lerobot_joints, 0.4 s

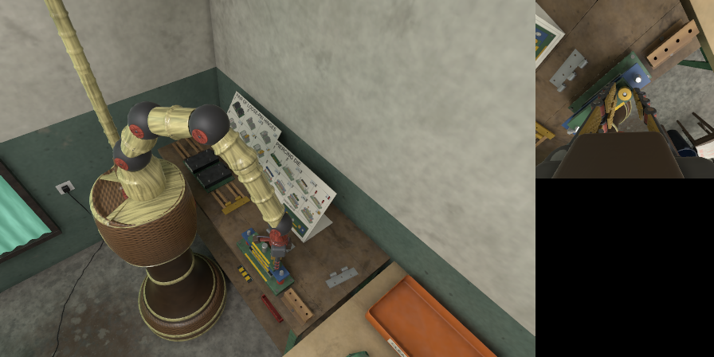R joints 47 33 31 89 0 28 -23, 419 -421 969, 0 0 -100, -41 -91 0, 35. Torso joints 415. Base. Camera 113 -937 2173, 29 58 -76, 91 -41 3
{"j1.pos": 47.4, "j2.pos": 32.7, "j3.pos": 31.0, "j4.pos": 88.7, "j5.pos": 0.3, "j6.pos": 27.6, "j7.pos": -23.3, "grip.pos": 26, "t1.pos": 414.8, "forward.pos": 0.0, "left.pos": 0.0, "turn_left.pos": 0.0}

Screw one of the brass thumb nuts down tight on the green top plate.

{"j1.pos": 47.4, "j2.pos": 32.7, "j3.pos": 31.0, "j4.pos": 88.7, "j5.pos": 0.3, "j6.pos": 27.6, "j7.pos": -23.2, "grip.pos": 0, "t1.pos": 414.8, "forward.pos": 0.0, "left.pos": -0.2, "turn_left.pos": 0.0}
